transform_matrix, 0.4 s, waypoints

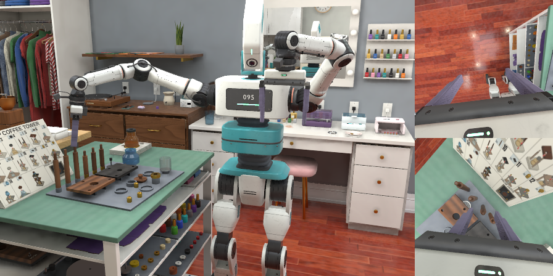R 405 -719 199, 9 -12 -99, -81 -59 0, 64. L 497 195 375, 0 0 -100, 0 -100 0, 128. Base. Camera 1813 364 654, -92 -30 -25, -31 95 0
right matrix: 0.585 -0.806 0.094 0.405 -0.797 -0.592 -0.121 -0.719 0.153 -0.004 -0.988 0.199; gripper: 0.064
left matrix: 1.000 0.001 0.000 0.497 0.001 -1.000 -0.002 0.195 0.000 0.002 -1.000 0.375; gripper: 0.128
base: 0.000 0.000 0.000

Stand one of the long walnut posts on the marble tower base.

right matrix: 0.585 -0.806 0.094 0.405 -0.796 -0.592 -0.122 -0.719 0.154 -0.004 -0.988 0.123; gripper: 0.040
left matrix: 1.000 0.001 0.000 0.497 0.001 -1.000 -0.001 0.195 0.000 0.001 -1.000 0.375
